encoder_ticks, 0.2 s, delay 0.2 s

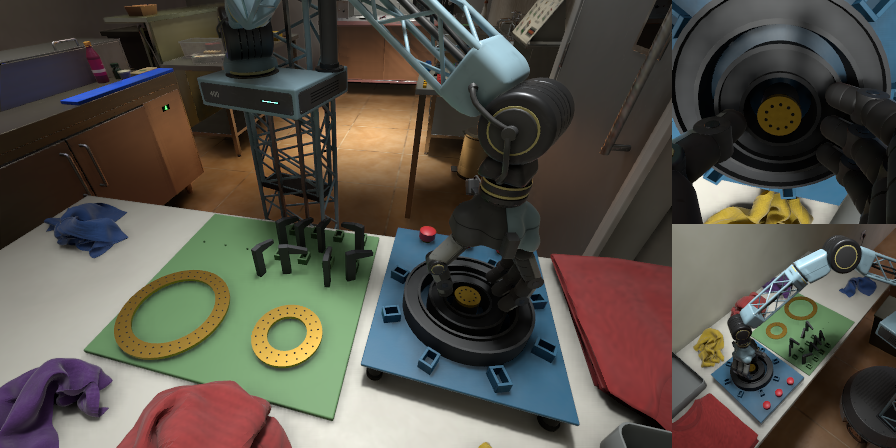R joints -50 62 24 66 -25 57 -40, 456 757 118, -1 1 -100, -44 90 1, 65, tips 0 -45 176, 30 43 178, 0 43 178, -30 43 178. Torso joints 574. Camera 889 744 533, -70 -39 -60, -47 88 -3
1479,2755,2321,2796,1765,2694,1593,65,0,-45,176,30,43,178,0,43,178,-30,43,178,574

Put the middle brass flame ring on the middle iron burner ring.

1488,2746,2321,2809,1766,2690,1589,74,0,-51,176,30,49,178,0,49,178,-30,49,178,574
